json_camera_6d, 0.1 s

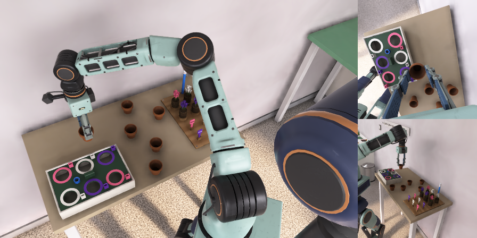R -322 32 1047, -7 63 77, -49 -70 53, 49. Base. Camera 1018, 7 -63 -77
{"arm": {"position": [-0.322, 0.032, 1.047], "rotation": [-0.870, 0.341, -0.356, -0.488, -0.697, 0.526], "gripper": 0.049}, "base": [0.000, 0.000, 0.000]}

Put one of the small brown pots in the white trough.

{"arm": {"position": [-0.351, 0.069, 1.021], "rotation": [-0.870, 0.338, -0.360, -0.488, -0.695, 0.528], "gripper": 0.044}, "base": [0.000, 0.000, 0.000]}
